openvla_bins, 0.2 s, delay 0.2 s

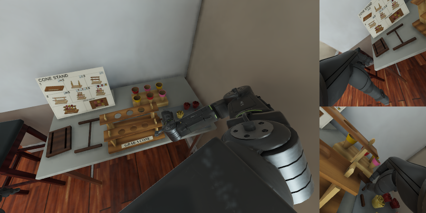R 26 75 756, -4 29 96, -18 -94 27, 0, tips 13 30 104, 13 47 106, 5 38 53, -8 36 47, -19 35 43. L -472 323 399, 0 62 78, 57 64 -51, 81, tips 13 10 103, 18 -89 104, 3 -89 105, -11 -90 102, -24 -88 86. Base. Head -34 52. Camera 776, 0 -62 -78

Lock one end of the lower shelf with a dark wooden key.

128 129 128 154 131 133 0 128 128 128 128 128 128 128 128 128 128 128 128 128 128 128 128 128 128 128 128 128 255 128 128 128 128 128 128 128 128 128 128 128 128 128 128 128 128 128 128 128 128
